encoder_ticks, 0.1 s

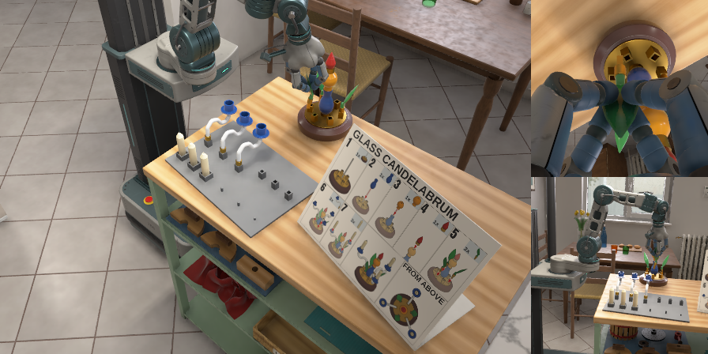R joints 19 -16 7 98 -39 67 -65, 572 41 202, 5 24 -97, -17 96 23, 11, tips 0 -15 157, 16 0 156, 0 15 157, -15 0 157. Torso joints 587. Base. Camera 1267 -898 1042, -47 51 -72, 74 67 0
2260,1868,2133,3166,1604,2811,1307,11,0,-15,157,16,0,156,0,15,157,-15,0,157,587,0,0,2048

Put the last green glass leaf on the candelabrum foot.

2269,1830,2140,3186,1621,2778,1143,0,0,-10,155,9,-1,153,0,8,153,-7,0,153,587,0,0,2048
